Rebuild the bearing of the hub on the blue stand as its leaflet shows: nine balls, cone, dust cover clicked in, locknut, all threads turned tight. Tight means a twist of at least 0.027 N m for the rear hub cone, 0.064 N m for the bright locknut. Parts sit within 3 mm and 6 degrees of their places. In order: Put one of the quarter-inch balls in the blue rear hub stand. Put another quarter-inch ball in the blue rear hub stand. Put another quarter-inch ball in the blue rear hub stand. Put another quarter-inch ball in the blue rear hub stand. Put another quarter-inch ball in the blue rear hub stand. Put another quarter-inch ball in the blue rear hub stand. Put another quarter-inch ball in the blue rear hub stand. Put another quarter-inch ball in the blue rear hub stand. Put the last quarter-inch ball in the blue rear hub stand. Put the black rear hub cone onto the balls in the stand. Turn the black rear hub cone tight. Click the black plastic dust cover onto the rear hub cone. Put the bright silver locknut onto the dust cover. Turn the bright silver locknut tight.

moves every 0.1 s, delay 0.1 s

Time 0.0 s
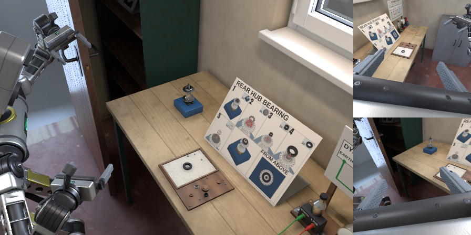C540 R439685418520526594598490483110e393734369 L407660535572527436431522432110e344701609

hold
R500498500 L500498500
R500494500e500494500 L500494500e500494500
R500488500e500488501 L500488500e499487500
R500482500e500482501 L500482500e499481500
R500478500e500478499 L500478500e500478500
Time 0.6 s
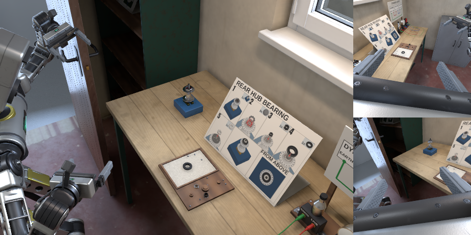C540 R439681418520526595598490483110e393731368 L407656535572527436430522432110e344698609

R500475500e500475498 L500475500e504477499
R500475500e500476499 L500475500e504477499
R500476500e500477499 L500476500e501477500
R500480500e500480500 L500480500e499480500
R500481500e500481500 L500481500e500481500
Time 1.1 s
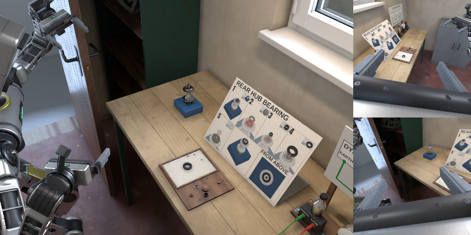C540 R439668418520526594598490483110e393718368 L407642535572527436431522432110e345686609

R500482500e500482501 L500482500e499482500
R500479500e500480500 L500479500e500480500
R500480500e500480500 L500480500e500480500
R500482500e500481500 L500482500e499481500
R500483500e500482500 L500482500e499482500
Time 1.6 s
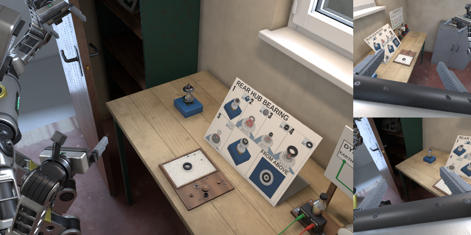C540 R439657418520526594598490483110e393707368 L407632535572527436431522432110e345675609

R500482500e500482500 L500482500e500482500
R500482500e500482501 L500482500e500482500
R500480500e500480501 L500481500e500480500
R500481500e500481501 L500481500e498480501
R500486500e500485502 L500485500e495483501
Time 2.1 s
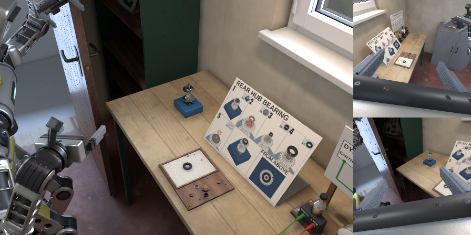C540 R439646418520526594598490483110e393696368 L407621535572527436430522432110e345664609

R500492500e500492502 L500492500e497490501
hold
hold
L500499500
hold
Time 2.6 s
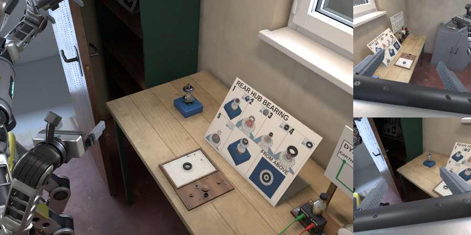C540 R439644418520526594598490483110e393693369 L407618535572527436431522432110e344660609

hold
hold
L501500498
L501501494501502501500
L502503490501504503500e506494498
L504505486501505504500e507491497
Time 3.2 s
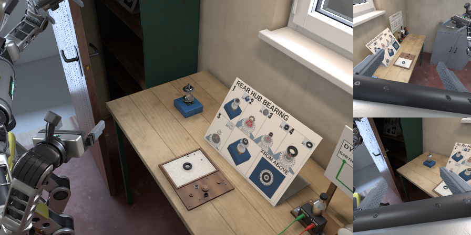C540 R439643418520526594598490483110e393692369 L408619533570528435429522433110e345659609

L504506481502505505500e511489496
L505508477504506506500e515486494
L505510474505507507500e516483492
L504513471506508508500e516481491
L504516469507507509500e516477489
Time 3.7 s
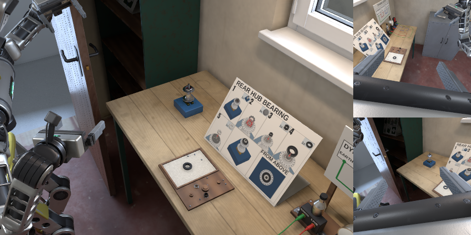C540 R439644418520526594598490483110e393692369 L410623521558540429419517443110e352652606

L505518468508507509500e516474486
L505521469510506510500e514471484
L505524471512504510500e512467481
L505525475513502510500e510466479
L506527480514500509500e507465477
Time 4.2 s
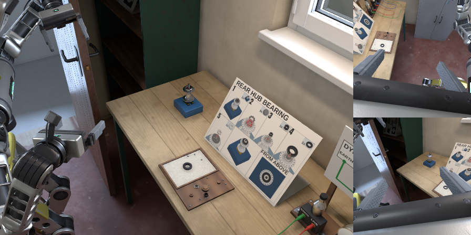C540 R439643418520526594598490483110e393692369 L413635504541563434411510455110e360637598

L508528486515498509500e503465475
L510527492515496508500e499465473
L511525498515494507500e496466473
L512522505515492505500e493468473
L513519511514491504500e490470473
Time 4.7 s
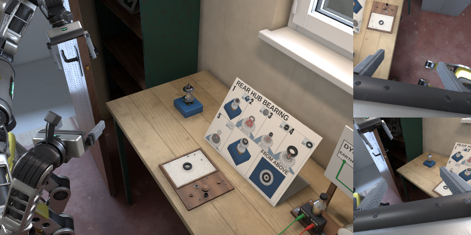C540 R439643418520526594598490483110e393692369 L418650500533584458413509452110e362618584

L513515515513490503500e488473473
L513510518512490501500e488477474
L512506520511490500500e488480476
L510503521510490500500e488483478
L509500520508490499500e489486481
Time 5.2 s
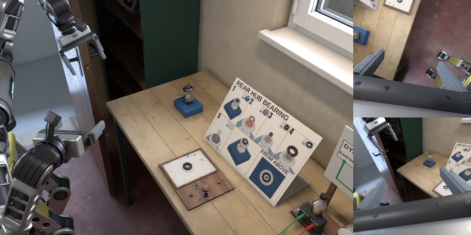C540 R439643418520526594598490483110e393692369 L425656509535592485423519439110e356604570

L507498517506492499500e490489484
L505497514505494499500e492492487
L504498510504496499500e495495491
L502499505e497497495
L501500502501499500500
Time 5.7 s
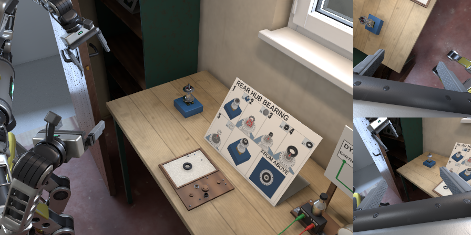C540 R439643418520526595598490483110e393692369 L428655517537593498431526433110e351599562

hold
hold
hold
B503500496
B510500486
B520500473
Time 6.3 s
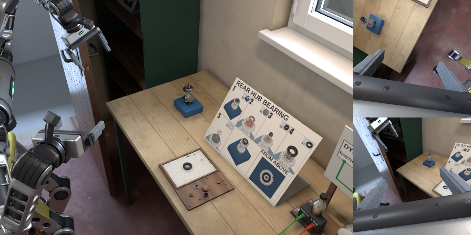C540 R439643417521526594598489482110e393692368 L429655516537593498431527433110e351598561

R502501499 L502500499 B530499460
B538498449
B544497440
R500500499 B549497433
B553497428
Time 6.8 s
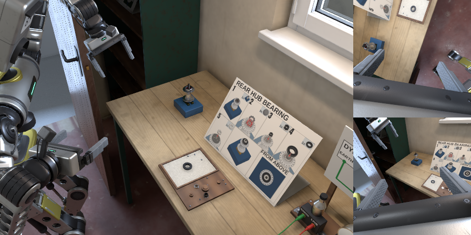C540 R444643403538526589593490464110e391692364 L454655502536593492420527447110e381598561

L501501499 B554497426
B553496427
B551496431
B547497437
B540498445
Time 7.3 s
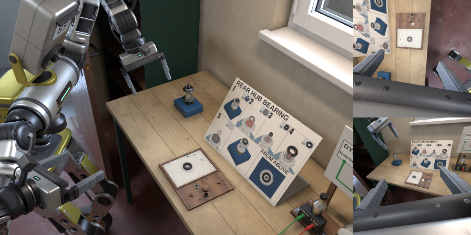C540 R448643380560526575579490440110e386692358 L484655473533593482408527471110e430598549

L499499501 B533499455
L498499501 B524499466
R500500501 B515499479
hold
L499499502
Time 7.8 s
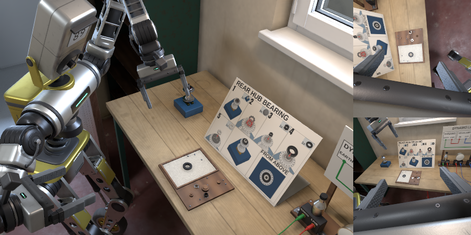C540 R448644369570526567571490430110e382692354 L496655456530593478405526483110e456598537

hold
hold
R501500500
R501500500
hold
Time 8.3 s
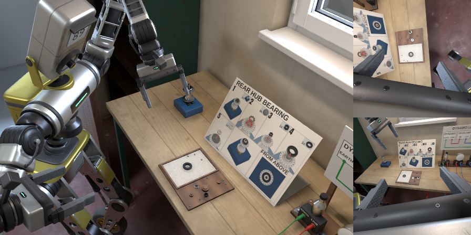C540 R448643369570526567571490430110e382692354 L495655457530593478405527483110e456598537

hold
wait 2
L501502500
L503506499500501501500e509504500
L505510497500501502500e516508500
L507513496500501503500e520511500
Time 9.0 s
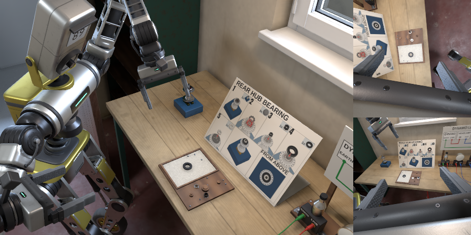C540 R448643369570526567571490430110e382692354 L496657456529593478405526484110e458599537

L508516496500502503500e524515500
L509520496499502503500e527519501
L511523495499501504500e530523501
L513525495498501504500e531527501
L514527496498500504500e532530502
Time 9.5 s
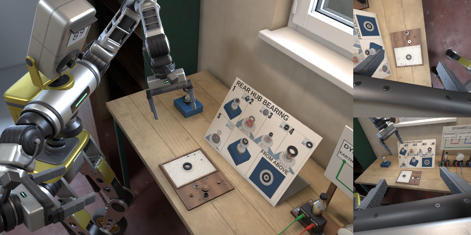C540 R448643369570526567571490430110e382692354 L501668454522595476403519486110e472608537

L515529497497499504500e531534503
L516531497497498504500e529538504
L517533499497497504500e527541505
L517534501497496504500e524543506
L517535503497495504500e520544507
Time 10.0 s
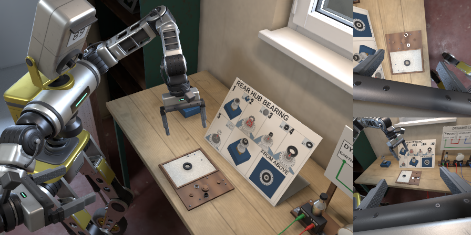C540 R448643369570526567571490430110e382692354 L510685453515595472402511482110e488628539

L517535505497493504500e515541508
L516534507497493503500e511538509
L514532508498493503500e508537510
L513531509499493503500e506535507
L511528509499493502500e503531509
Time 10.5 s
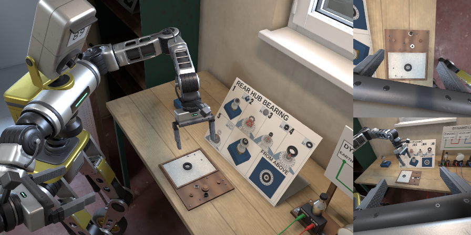C540 R448643369570526567571490430110e382692354 L518703456512594469405503469110e496650543

L509524509499494501500e501526509
L507520508500495501500e500521507
L505515507500496501500e500516504
L503510505
L501505502500499500500
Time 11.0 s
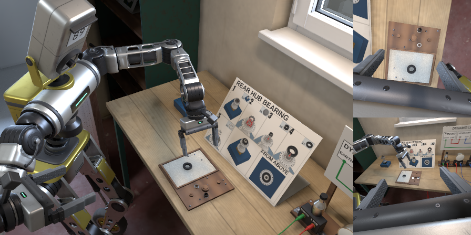C540 R448643369570526567571490430110e382692354 L523715461513594470408500460110e497664547

L500501500
hold
hold
hold
L499492504502497498460
L498486510505493496460
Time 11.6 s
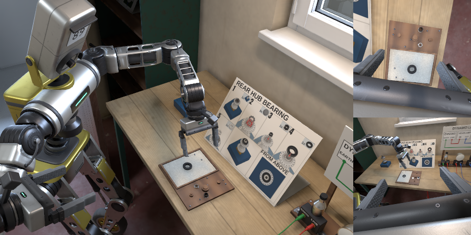C540 R448643369570526567571490430110e382692355 L523715461514594470409500459110e497664547

L495492518506491496460
L492504525505491497460
L490518530504492497460
L487528531502493498460
L486534530501493500460
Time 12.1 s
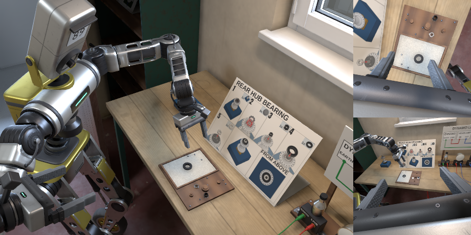C540 R448643369570526567571490430110e382692355 L519717473524595482416511446070e495662553

L488537527499493501460
L490541522497493503485
L493542517496493504500
L496537509496493505500
L499530502496494505500e498510502
